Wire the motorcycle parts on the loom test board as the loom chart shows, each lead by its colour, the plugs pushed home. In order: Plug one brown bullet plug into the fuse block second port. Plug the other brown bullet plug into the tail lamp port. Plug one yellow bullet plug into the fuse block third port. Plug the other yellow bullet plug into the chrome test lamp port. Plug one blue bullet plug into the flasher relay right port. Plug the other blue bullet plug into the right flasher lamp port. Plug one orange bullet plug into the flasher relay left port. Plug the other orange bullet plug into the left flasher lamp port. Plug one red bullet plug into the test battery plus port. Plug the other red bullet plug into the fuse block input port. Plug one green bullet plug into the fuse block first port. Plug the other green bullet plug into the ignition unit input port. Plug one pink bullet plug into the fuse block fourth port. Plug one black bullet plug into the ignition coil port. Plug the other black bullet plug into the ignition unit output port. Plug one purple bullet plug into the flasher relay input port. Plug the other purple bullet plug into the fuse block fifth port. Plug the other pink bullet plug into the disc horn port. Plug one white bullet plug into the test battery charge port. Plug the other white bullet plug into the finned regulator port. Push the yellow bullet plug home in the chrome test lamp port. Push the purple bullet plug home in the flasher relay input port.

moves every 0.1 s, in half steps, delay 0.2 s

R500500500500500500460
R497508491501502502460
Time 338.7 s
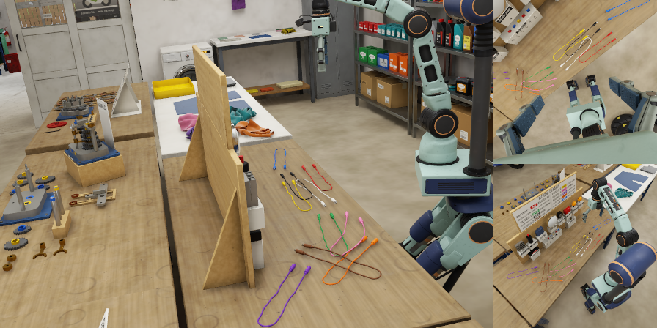C520 R561587727500600501520499598138e639553709

R492520477501504504460
R488536460502506506460
R483552445501508508460
R479562433501510510460
R477566428502512512460
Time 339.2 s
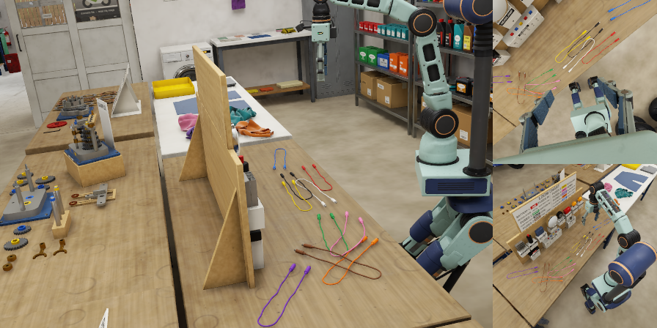C520 R558595719496600502524499597086e644552708

R478568425503514514460
R479568427505512513471
R476568426504512511500
R474568426504512511500
R476568426504512511500
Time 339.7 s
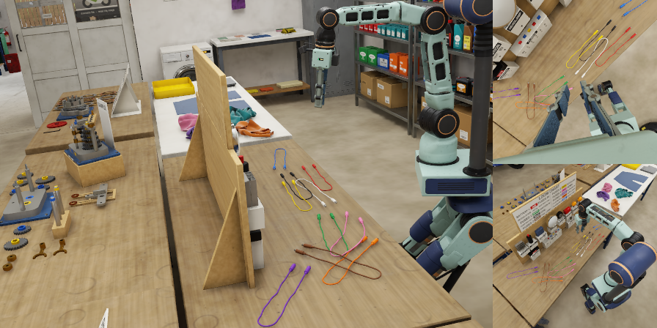C520 R552614699486599507536499593028e649551706

R478568425503512514500
R477568428505512513500
R476568426504514511500
R474568426504512511500
R475568428504512511500
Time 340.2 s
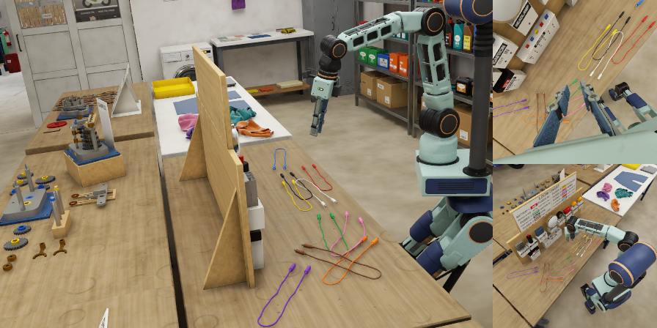C520 R545633678476596514547499588028e643552701

R476568426506512511500
R476568426506512511500
R475570424506512511500
R474568426507512513500
R475568428506512511500
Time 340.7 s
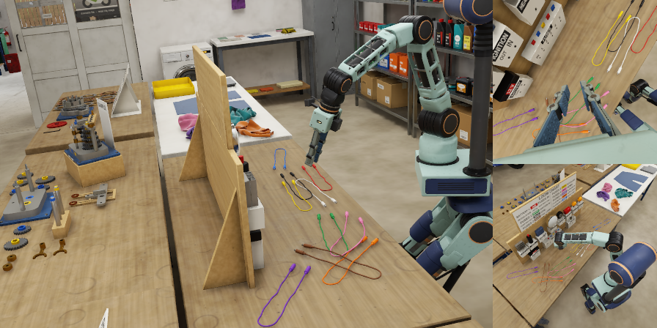C520 R539652658469592523557499582028e629558688

R476568426506512511500
R475568428508512510500
R475568428508512510500
R474568426506512511500
R475568428508510510500
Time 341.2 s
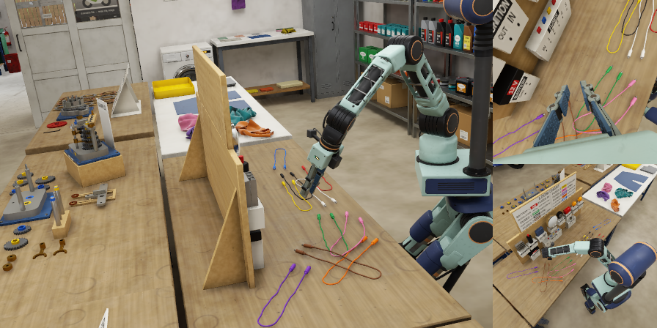C520 R532671637464587533567499574028e616572667

R477562434508508510500
R481554441505508509500
R485538457502506506500
R488526472
R495514485
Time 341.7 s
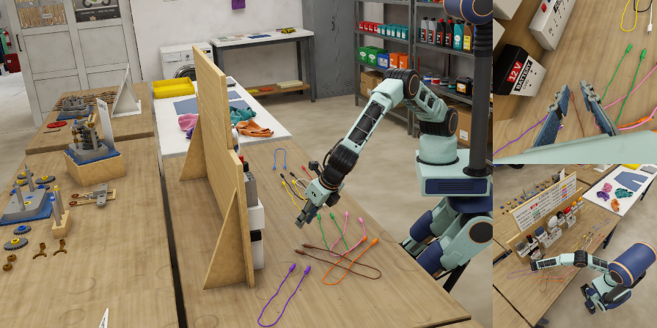C520 R526686620462582542574500568028e609594649

hold
hold
hold
R505512509497496497500
R510526518494490494500
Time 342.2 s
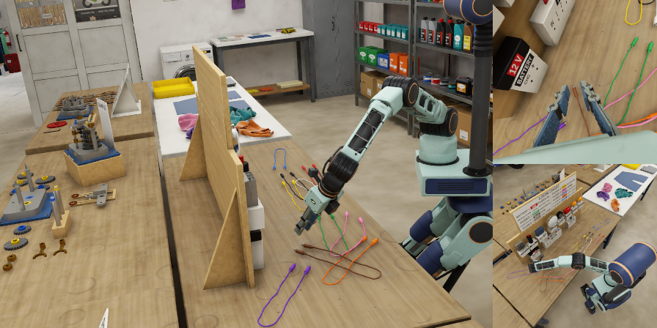C520 R526688618461582542573500568028e608596648

R515536524492486490500
R518540526490484489500
R514542523490484489500
R512540517492486490500
R505536509495492493500
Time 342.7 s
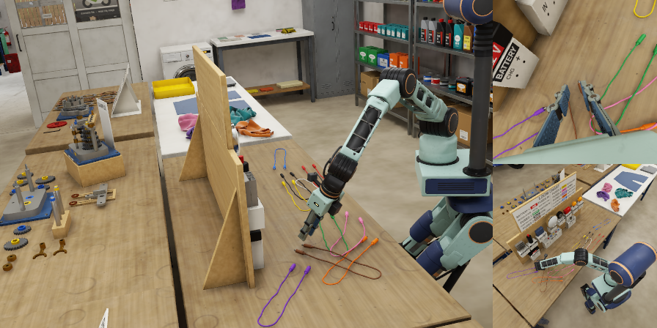C520 R529698624464588531564500577028e608589655

R501532504
R503524501
R503516501
hold
hold
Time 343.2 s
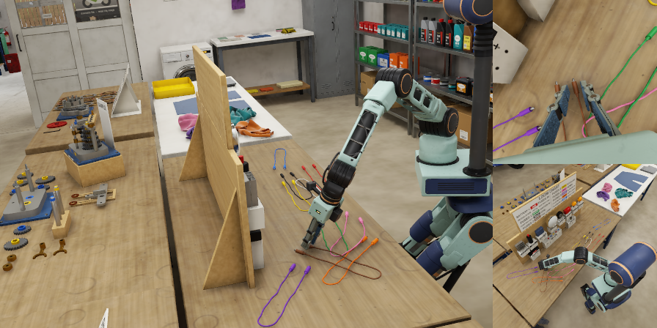C520 R530706626465590528561499579028e606590655

R499500498500500500472
hold
R500500500
hold
hold
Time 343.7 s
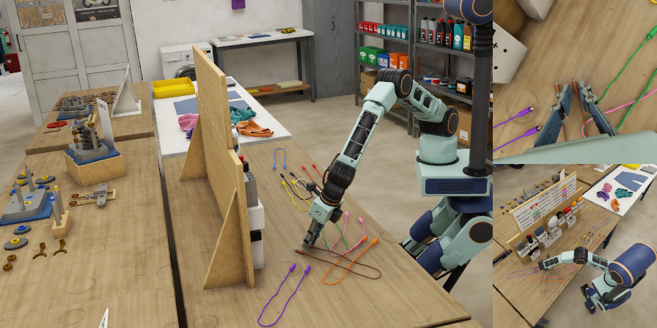C520 R530706626465590528561499579012e606591655

hold
hold
hold
R500480500
R502456499501498502500
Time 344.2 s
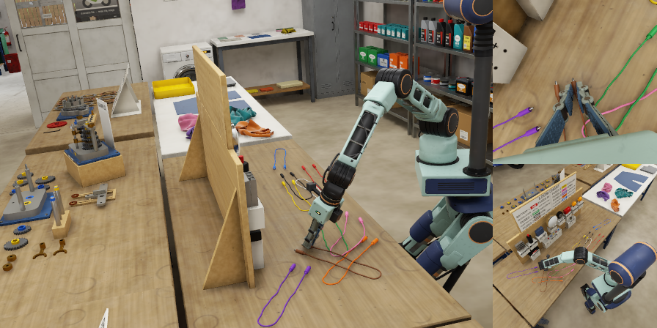C520 R530706626465590528561499579011e606591655

R508430493503494503500
R514416486506490506500
R522406479507488508500
R529404473507486508500
R533404467508486510500
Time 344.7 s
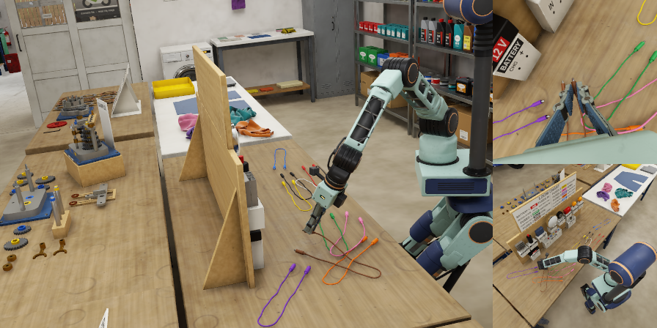C520 R533687623459587527555500583011e614580658

R536408464508486510500
R539410461505486509500
R539410461505486509500
R537410461506486511500
R534408463506486511500
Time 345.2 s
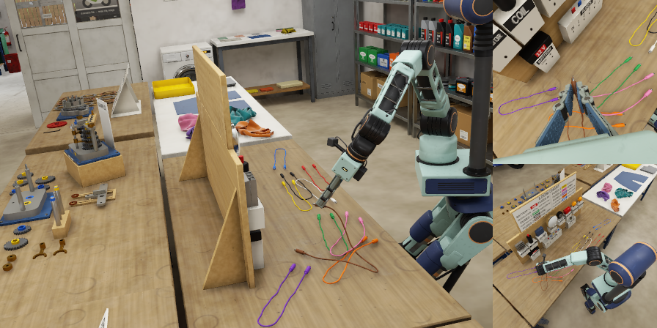C520 R544661613448581525543500590011e627570662

R527402467506486511500
R516400473504486511500
R507400478504484511500
R497396484504484511500
R487396492504486511500
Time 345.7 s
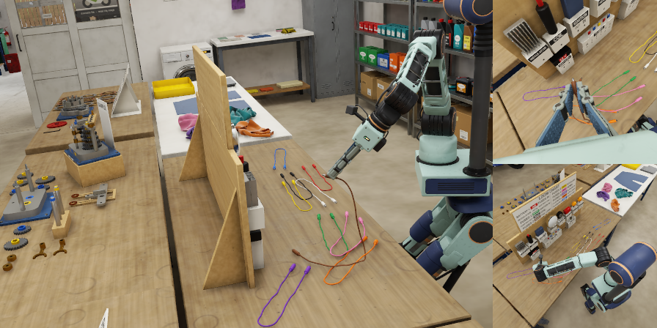C520 R550634605436574520530499595011e636564666

R477396500502486512500
R467400508502484512500
R459402510502484512500
R454404514502486512500
R451406517502486512500
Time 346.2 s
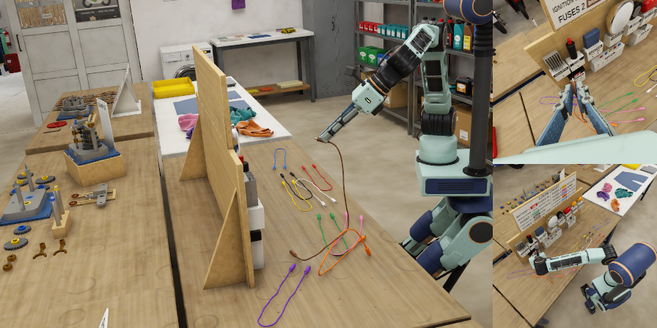C520 R543605605426567512516499599011e639560672

R450408520501484515500
R448410520501484515500
R449408522500484513500
R452410525500484511500
R459414535500486511500
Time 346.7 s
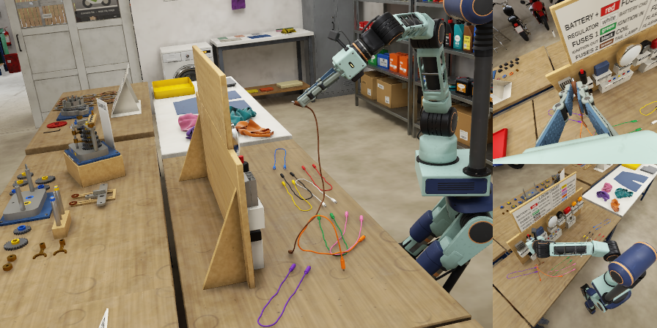C520 R529580610418558502501499600011e637558678

R471420550499486509500
R494448566501488496500
R512476576501492478500
R528506575502494470500
R537524570504492465500
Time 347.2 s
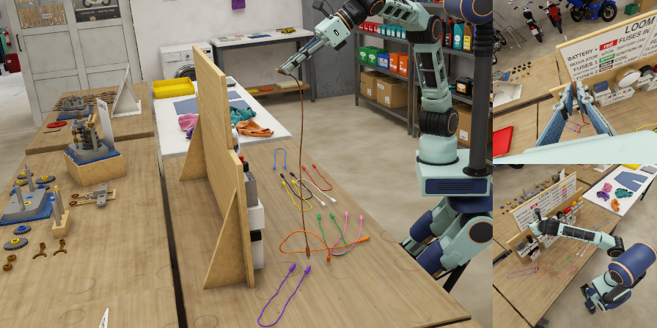C520 R524563626420560492490499599011e638555687

R543534561506492464500
R543540557506492464500
R541540549505494466500
R534534543505494473500
R526528531503496480500
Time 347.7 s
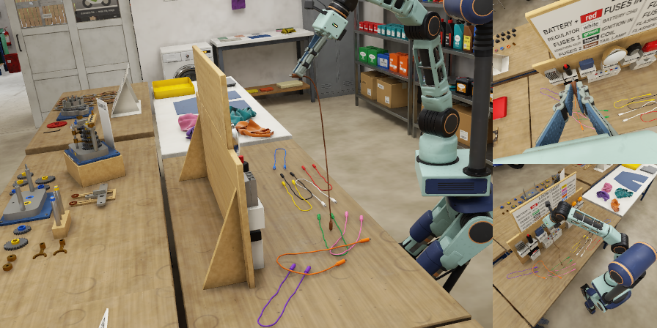C520 R535572643443582490482500598011e639554694

R518520521504498486500
R508510512
hold
hold
hold
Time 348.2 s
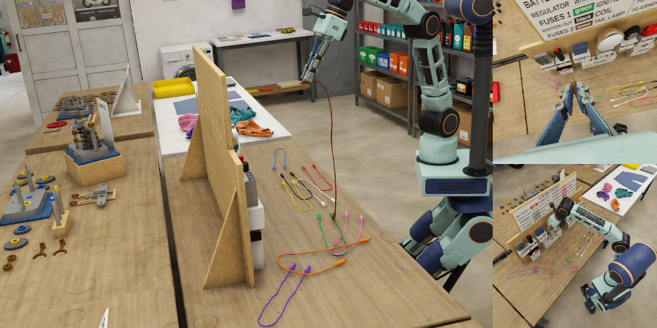C520 R539576648452587491480499598011e639554696

hold
hold
hold
hold
hold
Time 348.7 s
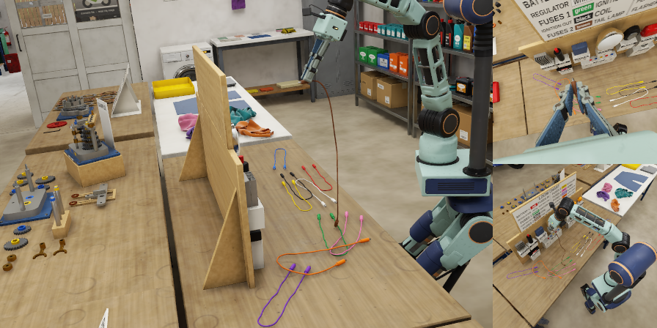C520 R539576648452587491480499598011e639554696

hold
hold
R496520506
R489540512
R481562519498500501500
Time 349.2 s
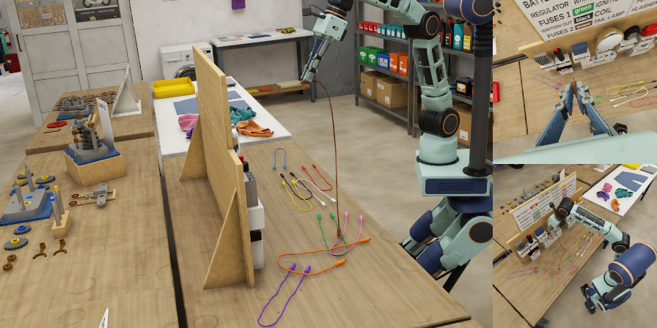C520 R538578648452587491480499598011e640553696

R474580524499500503500
R472594529
R472596529499500503500
R470596530499500503500
R470596530499500503500
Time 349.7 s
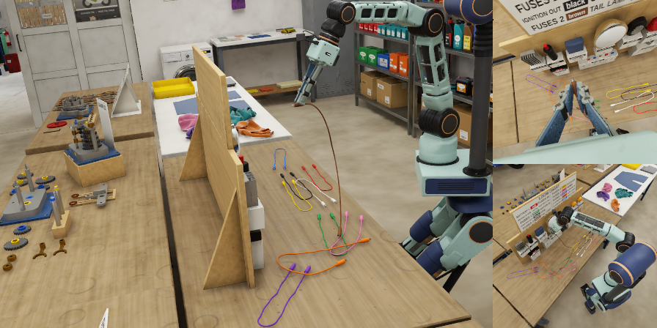C520 R531600655451587490480500598011e644552700

R470596530499500504500
R471598531
R473598531
R470598530499500503500
R470596530
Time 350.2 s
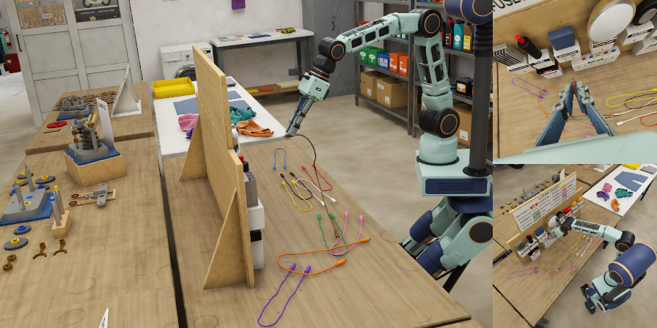C520 R523627663449585490479500598011e640553700

R472596529501500504500
R472598529
R470598530499500503500
R470596530499500503500
R468598528499500504500
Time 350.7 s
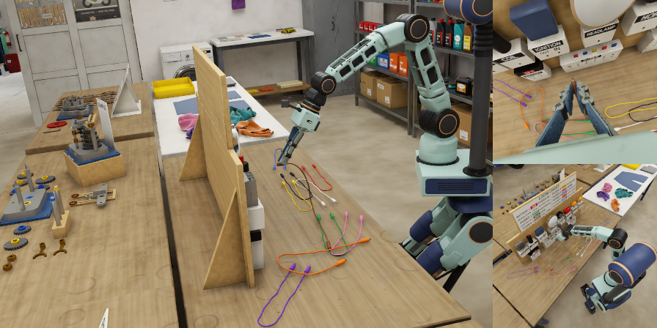C520 R515654671447584489479500598011e628556699

R467598526
R464598523499500503500
R459596521
R453592518499500504500
R452578508
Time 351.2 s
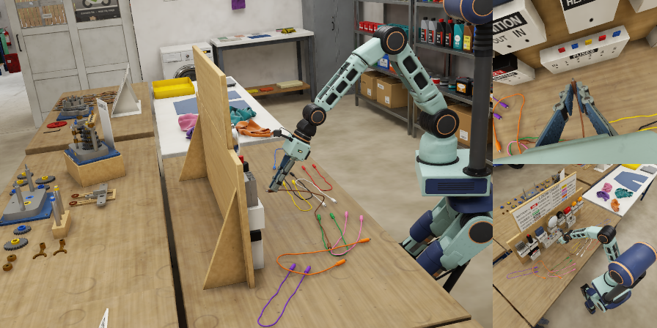C520 R505681678445583489479500598011e609566699

R453560500
R463538496
R473524497
R486510496
hold
